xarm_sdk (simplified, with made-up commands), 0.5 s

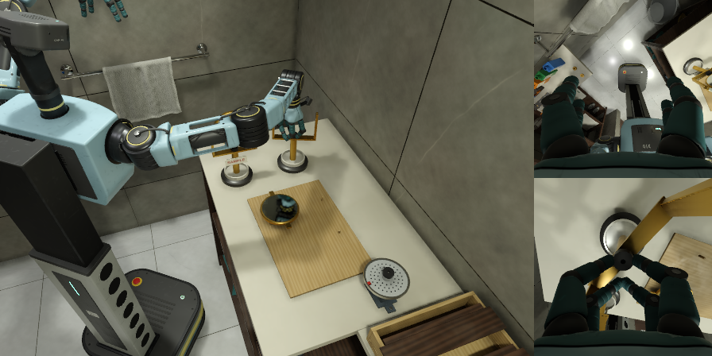R 515 -499 148, 1 -1 -100, -55 -83 0, 19, tips 18 -17 130, 19 18 130, -19 3 131, -19 -6 130. L 491 149 514, 0 0 -100, 0 -100 0, 112, tips 19 66 131, 19 -66 131, -19 -66 131, -19 66 131. Base. Camera -524 -781 986, 67 24 -70, 33 -94 -1
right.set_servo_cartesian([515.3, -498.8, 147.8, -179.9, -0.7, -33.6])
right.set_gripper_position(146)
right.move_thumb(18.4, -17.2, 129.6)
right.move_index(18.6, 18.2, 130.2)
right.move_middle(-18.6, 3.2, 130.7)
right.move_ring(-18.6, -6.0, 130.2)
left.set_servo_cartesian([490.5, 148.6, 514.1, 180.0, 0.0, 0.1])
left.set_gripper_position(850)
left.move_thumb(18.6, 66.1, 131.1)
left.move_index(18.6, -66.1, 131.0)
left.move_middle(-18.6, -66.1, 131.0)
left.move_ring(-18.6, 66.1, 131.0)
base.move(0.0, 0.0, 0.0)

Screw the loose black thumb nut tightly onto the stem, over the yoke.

right.set_servo_cartesian([522.1, -492.3, 142.9, -179.8, 0.0, -62.3])
right.set_gripper_position(31)
right.move_thumb(18.2, 7.4, 117.8)
right.move_index(17.6, -20.7, 106.2)
right.move_middle(-18.6, -33.5, 100.7)
right.move_ring(-18.6, 29.8, 102.3)
left.set_servo_cartesian([491.5, 147.7, 513.9, 180.0, 0.1, 0.1])
base.move(0.1, -0.1, 0.0)
